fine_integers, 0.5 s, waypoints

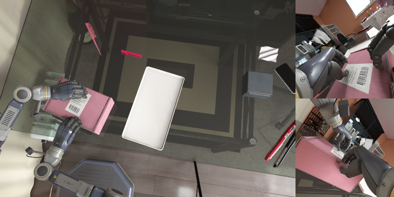R 404 18 848, 64 -20 -74, 71 -22 67, 20, tips 15 29 124, 21 64 125, 4 64 125, -12 65 121, -27 67 109. L 521 -7 874, 14 -51 -85, -21 82 -53, 22, tips 9 -28 124, 21 -64 126, 4 -65 125, -13 -65 122, -27 -67 109. Base. Camera 260 -346 1919, 26 4 -96, 11 -99 -1
40365,1762,84767,20069,14817,5696,2010,1501,2930,12431,2062,6442,12501,363,6438,12513,-1244,6474,12138,-2706,6653,10898,52060,-740,87388,-3722,29229,-8368,2174,877,-2771,12381,2106,-6428,12570,412,-6461,12507,-1293,-6488,12152,-2722,-6694,10944,0,0,0

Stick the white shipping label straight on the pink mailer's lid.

40394,1774,84762,20092,14799,5679,2012,1484,2889,12393,2059,6448,12500,361,6429,12510,-1242,6480,12135,-2709,6657,10896,48892,92,86715,-3710,29334,-8339,3235,1946,-1763,12609,2104,-6445,12574,413,-6488,12585,-1295,-6482,12155,-2798,-6728,10943,-5,-6,0
